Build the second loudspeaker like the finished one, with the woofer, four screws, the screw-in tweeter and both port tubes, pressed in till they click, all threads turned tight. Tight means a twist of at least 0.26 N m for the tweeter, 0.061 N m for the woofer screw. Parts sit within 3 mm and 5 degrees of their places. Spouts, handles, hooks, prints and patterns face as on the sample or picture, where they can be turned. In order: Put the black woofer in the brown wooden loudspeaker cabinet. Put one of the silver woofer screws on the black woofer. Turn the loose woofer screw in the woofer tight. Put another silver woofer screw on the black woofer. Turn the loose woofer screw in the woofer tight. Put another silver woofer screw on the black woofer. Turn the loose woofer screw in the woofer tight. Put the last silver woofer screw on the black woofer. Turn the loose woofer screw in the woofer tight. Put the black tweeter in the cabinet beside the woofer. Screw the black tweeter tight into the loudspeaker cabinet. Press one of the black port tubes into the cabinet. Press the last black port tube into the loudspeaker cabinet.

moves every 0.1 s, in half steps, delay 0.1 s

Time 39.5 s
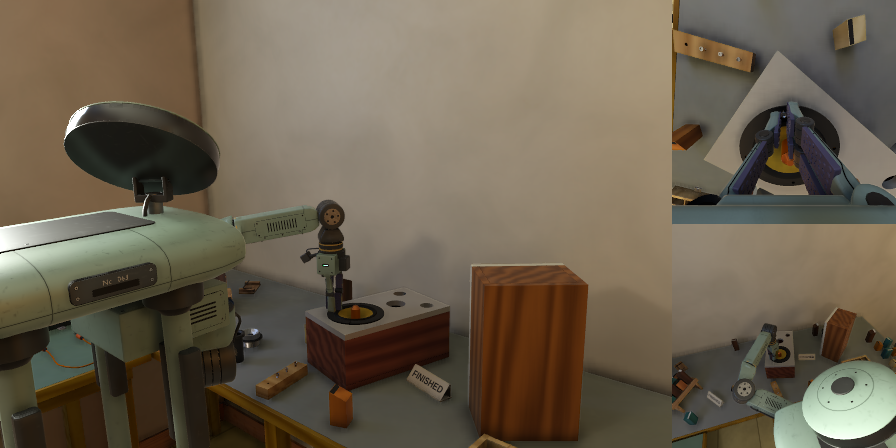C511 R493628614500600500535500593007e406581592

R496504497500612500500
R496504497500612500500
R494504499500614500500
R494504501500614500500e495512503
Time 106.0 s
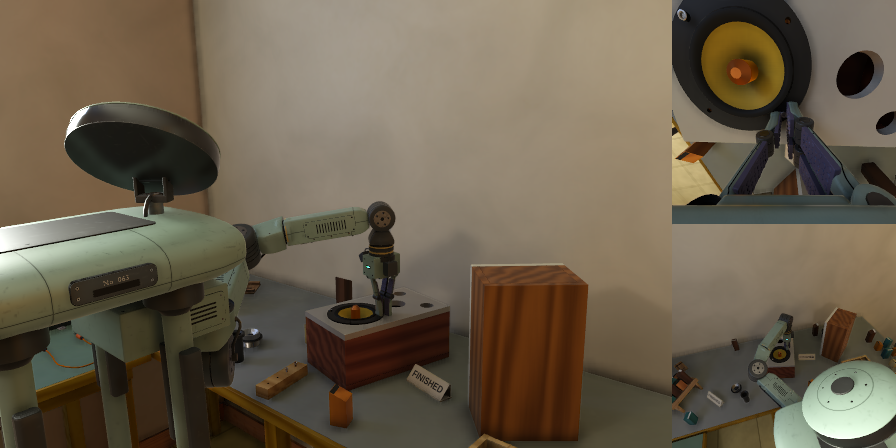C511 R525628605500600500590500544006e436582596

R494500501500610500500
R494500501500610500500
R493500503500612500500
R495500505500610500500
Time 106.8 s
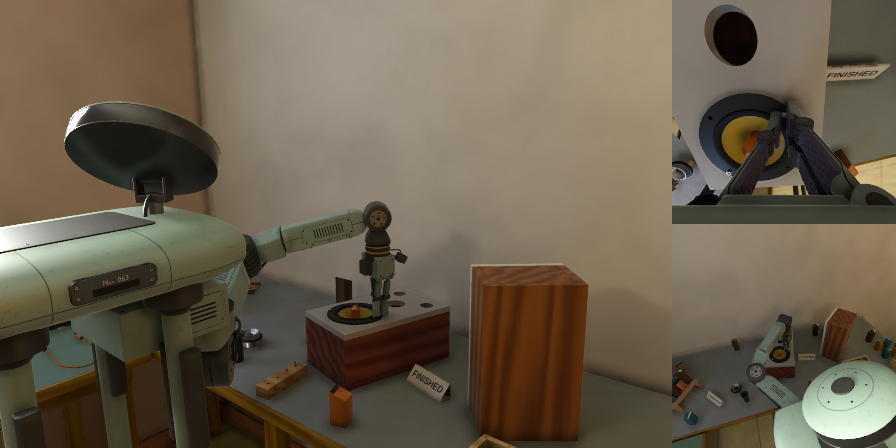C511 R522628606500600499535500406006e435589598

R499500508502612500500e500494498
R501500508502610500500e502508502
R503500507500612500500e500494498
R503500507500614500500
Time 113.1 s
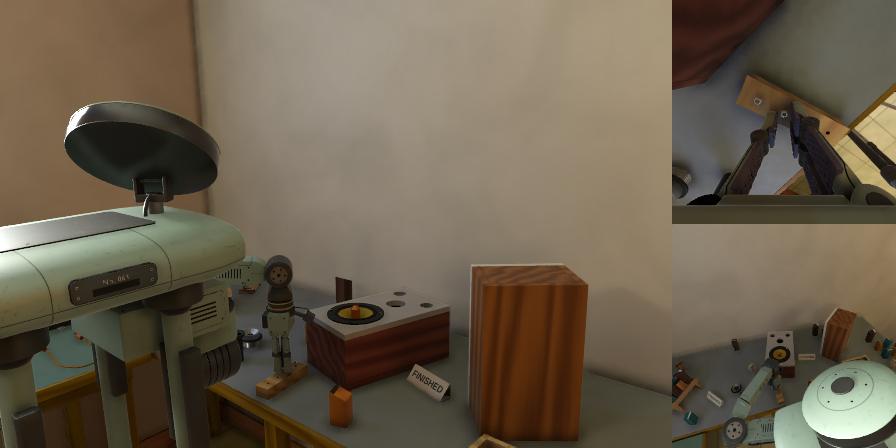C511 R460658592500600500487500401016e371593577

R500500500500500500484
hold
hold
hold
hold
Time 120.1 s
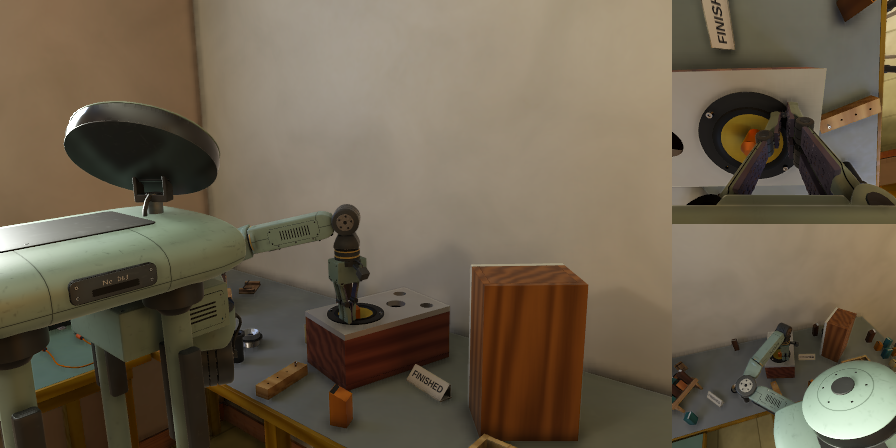C511 R503628596500600500408500460007e415588597

R506504499502612500500e506498501
R506504499500614500500
R505504497500612500500e504496499
R505504497500610500500
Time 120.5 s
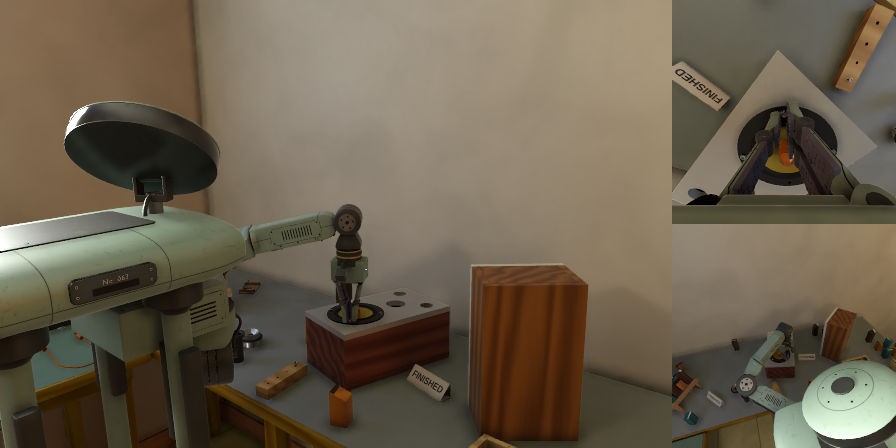C511 R504628596500600500409500541007e417589597

R503504496500612500500e507520507
R503504496500604500510
R502504498500564500507
R500504500500524500500
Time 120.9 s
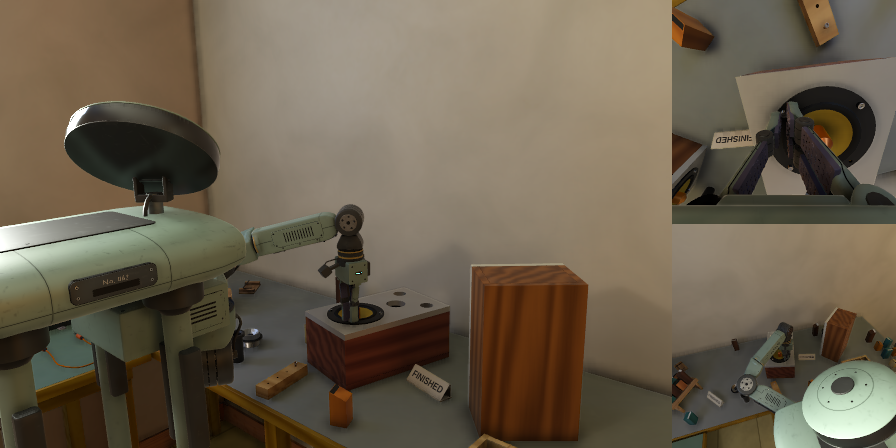C511 R505628595500600500467500594007e418591598

hold
R500502500500492500500
R500496502500452500500
R499496504500410500500
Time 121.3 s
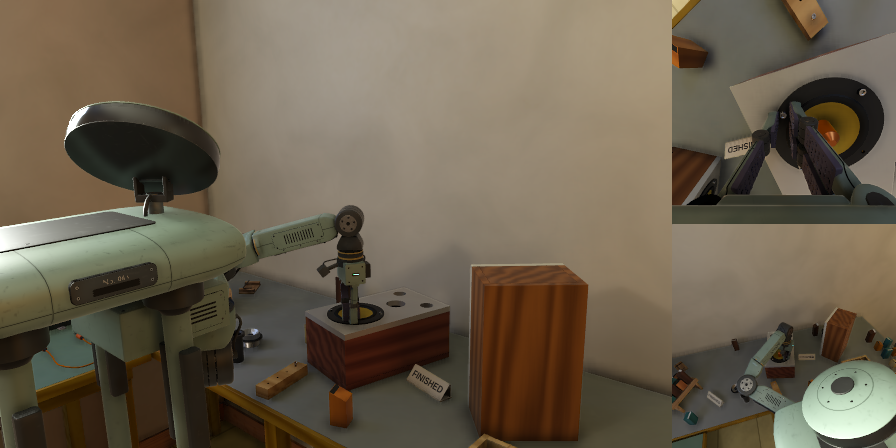C511 R505628595500600500475500597014e418592599

R497498506500388500500
R495498505500386500500
R493498503500386500500e485458481
R494500501500386500500
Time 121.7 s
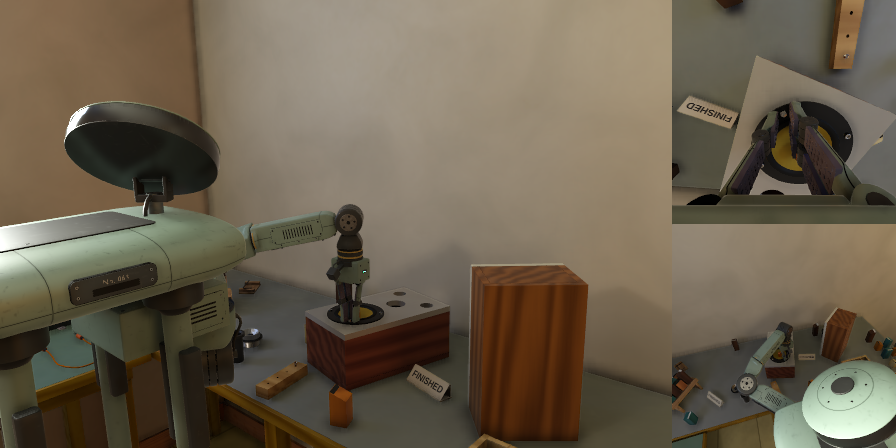C511 R504628596500600500415500552014e416586596

R494500501500384498500e486470485
R494500499500388498500e491488494
R494500499500386500500e494504501
R494500497500384500500e494500499
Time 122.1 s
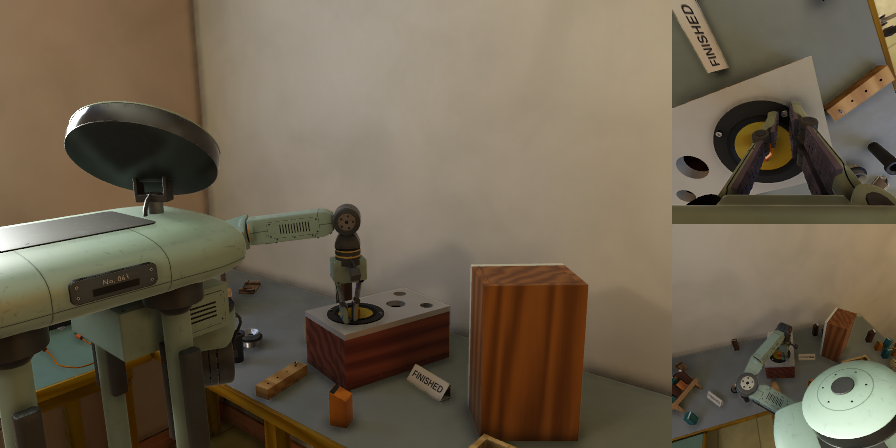C511 R503628596500600500405500470014e414579593

R495500495500384500500e496502499
R497500493500386500500e496496497
R499500494500388500500e498504502
R499500494500386500500e498500500
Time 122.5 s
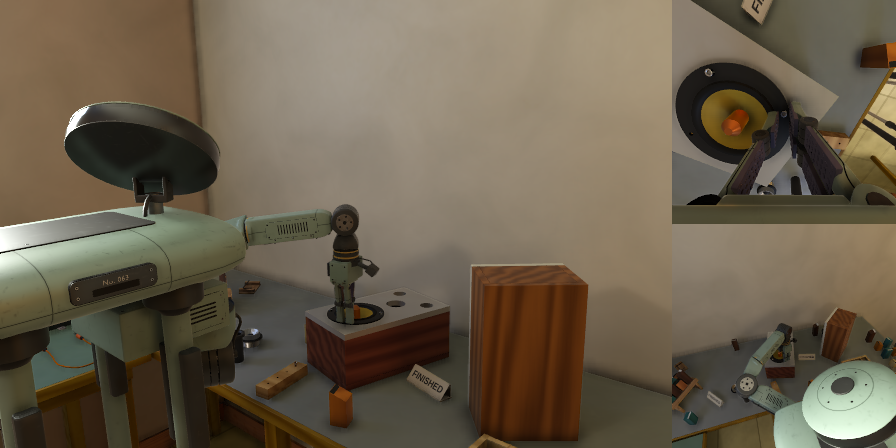C511 R502628595500600500462500408014e413579593

R501500494500384500500e500502500
R501500494500384500500e502506502
R503500494500386500500e502500500
R505500495500388500500e502498500
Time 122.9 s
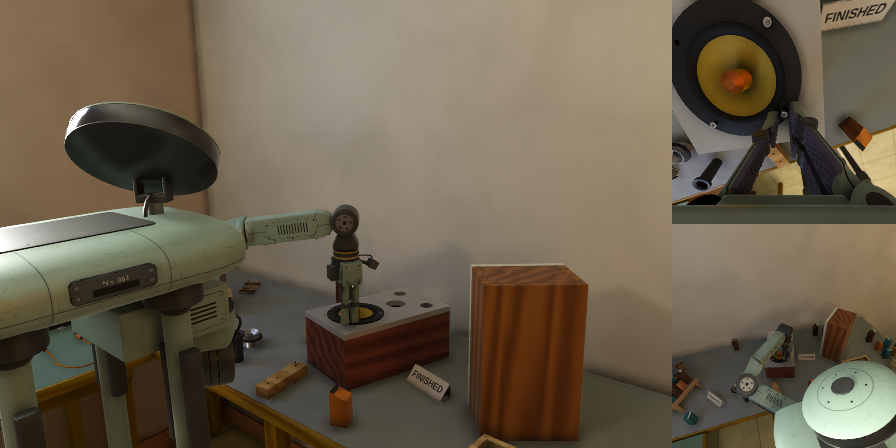C511 R502628594500600500546500411014e413580593

R507500495500386500500e504494499
R507500497500386500500e506502503
R506500499500384500500e504500501
R506500501500384500500e504504503
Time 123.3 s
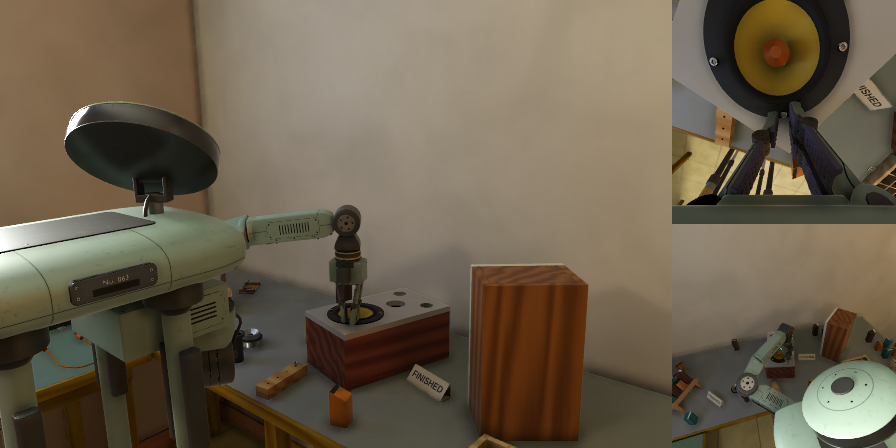C511 R503628593500600500597500476014e414579593

R506500503500386500500e506506503
R506500503500386500500e506502503
R506500503500384500500
R503500505500394500487
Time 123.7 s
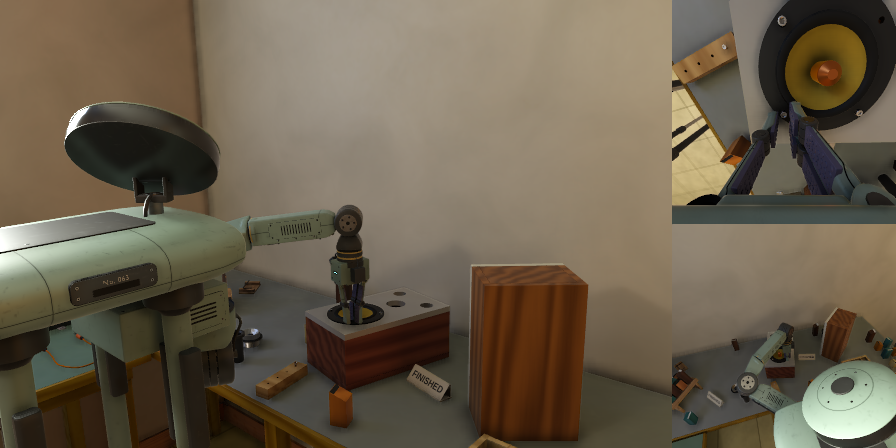C511 R504628593500600500581500559014e415580594

R502500502500434500500e498478487
R500500502500476500500
hold
hold
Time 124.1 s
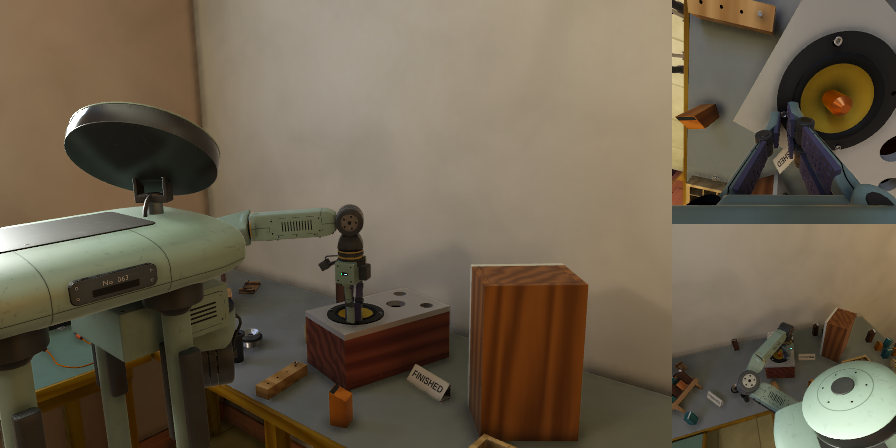C511 R505628594500600500541500591007e415575591

hold
hold
hold
hold
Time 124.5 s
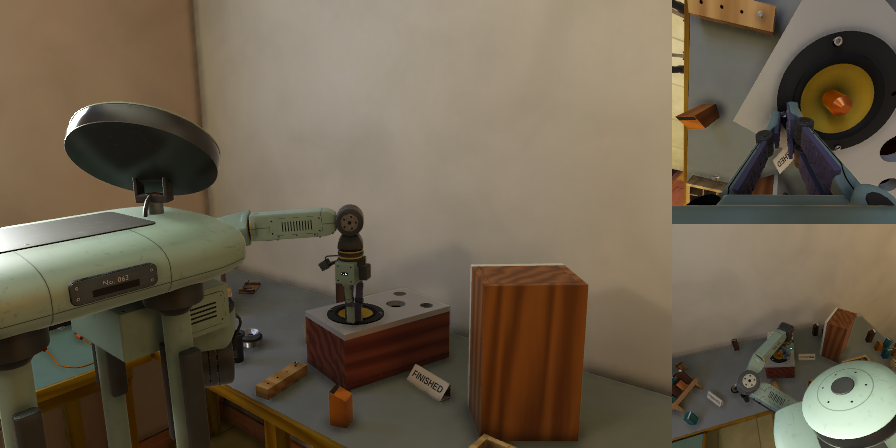C511 R505628594500600500542500591006e415575591

hold
R498500498500548500500
R497500495500596500500
R494500497500610500500
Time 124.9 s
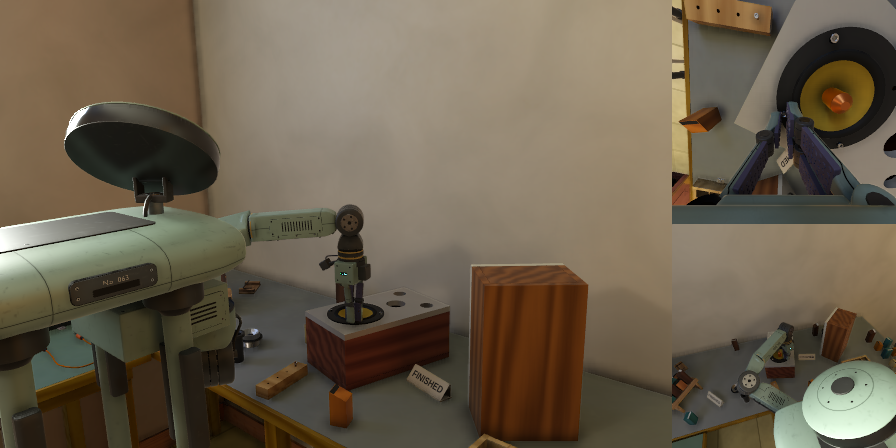C511 R505628594500600500554500584006e415577592

R494500497500610500500e503546521
R494500499500614500500
R494500499500614500500
R494500501500612500500e496508501
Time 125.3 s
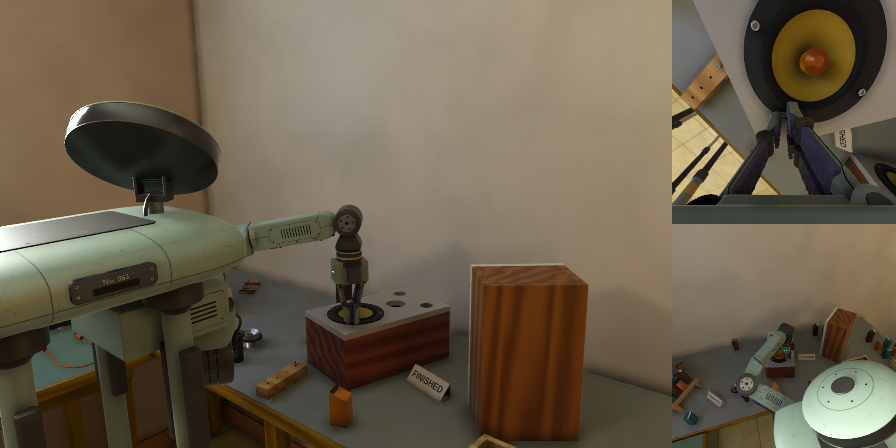C511 R504628593500600500599500514006e416586596

R493500503500614500500e492500499
R493500505500612500500e494496497
R495500505500612500500e496500499
R495500505500612500500e494500499
